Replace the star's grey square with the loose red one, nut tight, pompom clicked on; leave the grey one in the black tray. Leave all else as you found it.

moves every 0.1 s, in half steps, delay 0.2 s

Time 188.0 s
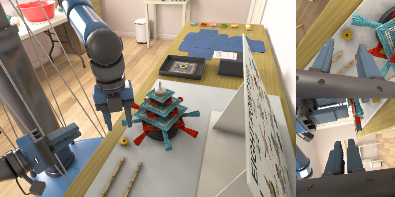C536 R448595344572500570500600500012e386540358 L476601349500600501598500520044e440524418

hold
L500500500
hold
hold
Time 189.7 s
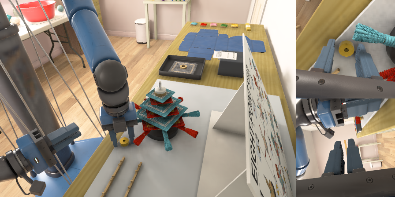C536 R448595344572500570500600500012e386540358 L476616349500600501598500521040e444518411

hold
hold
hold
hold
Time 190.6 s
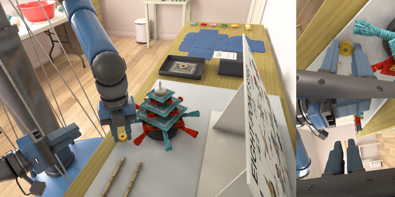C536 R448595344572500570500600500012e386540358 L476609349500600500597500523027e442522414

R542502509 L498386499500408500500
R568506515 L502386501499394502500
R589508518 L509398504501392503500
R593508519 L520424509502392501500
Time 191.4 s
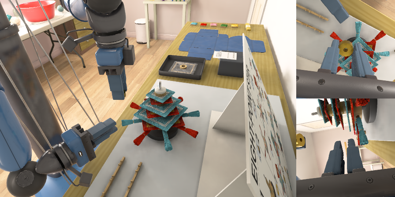C536 R472597349571499570501600500012e394539350 L479572351500600500507500600027e441526420

R526510521 L543494525500392500500
R514506513 L544496523500392500500
R503502504 L546496524500392500500
L546498524501392498500
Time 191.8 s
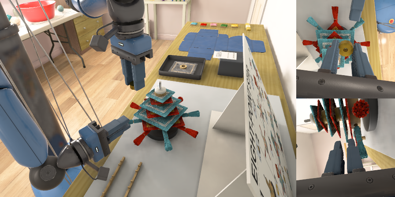C536 R481599355571499570501600500012e400538347 L490569356500600500424500565027e445525421

L543498525501392498500
L542498524500400500500
R500500500 L537500520500414500500
L524506514500440500500
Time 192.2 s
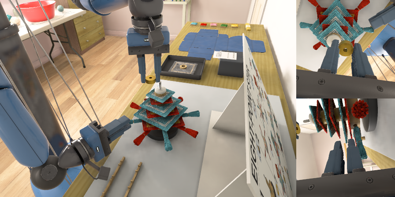C536 R481599355572500570500600500012e400538347 L500569362500600500401500489027e450524423

L514510507501466498500
L505508503501484498500
hold
hold
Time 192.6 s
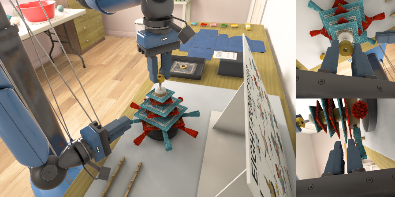C536 R481600355572500570500600500012e400538347 L505571364500600501413500451027e452523423

hold
R501500503 L500502500
R503500504 L502506501
R505500504 L502508501
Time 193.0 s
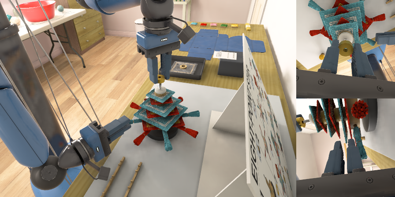C536 R481599355572500570500600500012e400538347 L505571364500600500413501451027e452523423

R506498505 L500510500
R506498505 L499510502
R506500507 L499510502
R506500507 L500510500
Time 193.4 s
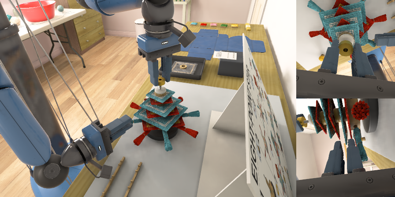C536 R482599356572500570500600500012e401538347 L505573364500600500413501451027e452523424

R506498507 L500510500
R506498505 L500510500
R505500504 L499510502
R505500504 L499508502
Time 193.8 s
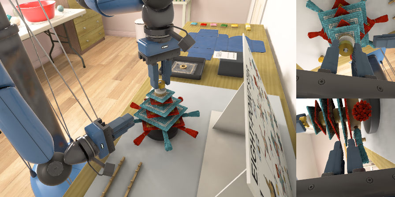C536 R483599357571500570500600500012e401538348 L505575364500600500413501451027e452523424

R506500507 L499502502500500500500
hold
hold
R502498501
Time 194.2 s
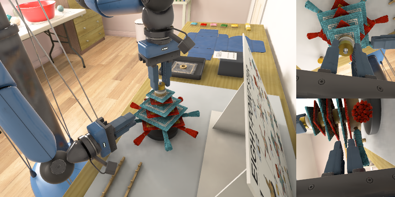C536 R484600358572500570500600500012e402538348 L505576364500600500413500451027e452523424

hold
hold
hold
R506500505
R512500512
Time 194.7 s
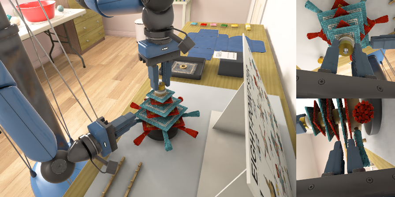C536 R485599359572500570500600500012e402538348 L505576364500600500413500451027e452523424

R515500516
R514500513
R507500508
hold
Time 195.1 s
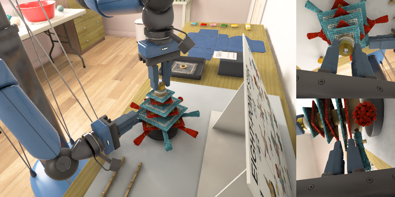C536 R487600361572500570500600500012e403538348 L505576364500600500413500451027e452523424

hold
R500498500500500500488
hold
hold
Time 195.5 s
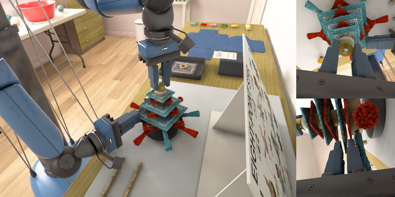C536 R488600362572500570500600500012e404537348 L505576364500600500413500451027e452523424

hold
hold
hold
L499502502500538500500
L499502502500578500500
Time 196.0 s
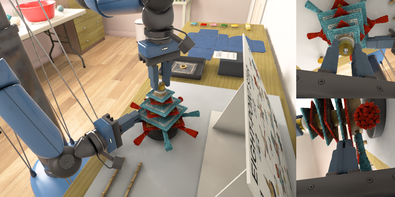C536 R488599362572500570500600500003e404537348 L505576364500600500413500451027e452523424

L499502502500602500500
L499502502500614500500
L499502502500618500500
L499502502500618500500
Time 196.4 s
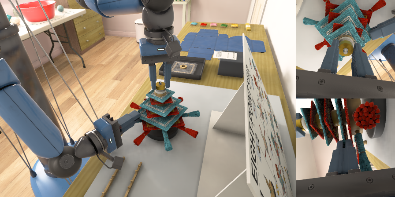C536 R488599362571500570500600500003e404537348 L505576364500600500400500498027e452524424

L499502502500618500500
L499502502500618500500
L499502502500618500500
L499502502500620500500
